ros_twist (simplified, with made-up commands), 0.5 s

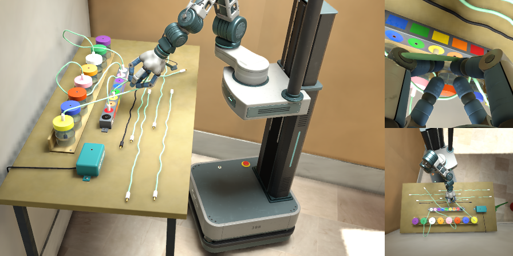R 547 -19 130, 58 -9 -81, 53 80 29, 24, tips 0 -21 157, 16 0 155, 0 22 158, -22 0 158. Base. Camera 734 1453 1049, -23 -76 -61, -97 24 6

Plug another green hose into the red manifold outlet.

twist: {linear: {x: 0.046, y: 0.018, z: 0.009}, angular: {x: 0.00, y: 0.00, z: 0.00}}
gripper: {position: 0.046}
thumb: {thumb_x: 0.000, thumb_y: -0.003, thumb_z: 0.000}
index: {index_x: 0.011, index_y: 0.000, index_z: -0.002}
middle: {middle_x: 0.000, middle_y: 0.000, middle_z: 0.000}
ring: {ring_x: 0.000, ring_y: 0.000, ring_z: 0.000}
cmd_vel: {linear: {x: 0.000, y: 0.000}, angular: {z: 0.000}}
